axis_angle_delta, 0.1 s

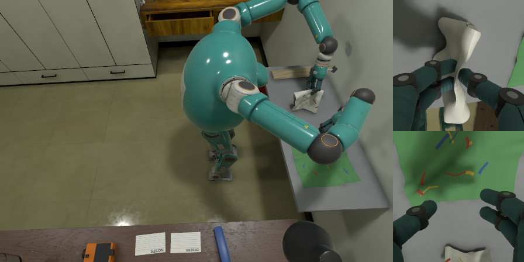R 447 -276 971, -1 0 -100, -100 0 1, 50, tips 0 -34 146, 12 33 147, -12 33 147. L 442 -20 958, 0 -26 -97, 2 -97 26, 0, tips 0 8 145, 12 -9 146, -12 -9 146. Base. Camera -124 -782 1840, -3 53 -85, 100 -2 -5

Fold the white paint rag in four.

right position: 0.0 0.0 0.0; gripper: 5.0; thumb: 0.0 0.1 0.0; index: 0.0 0.0 0.0; middle: 0.0 -0.1 0.0
left position: 0.0 0.8 -0.5; rotation: -1.00 -0.06 0.00 1.5; thumb: 0.0 -2.1 -1.1; index: 0.0 1.6 -0.7; middle: 0.0 1.6 -0.7
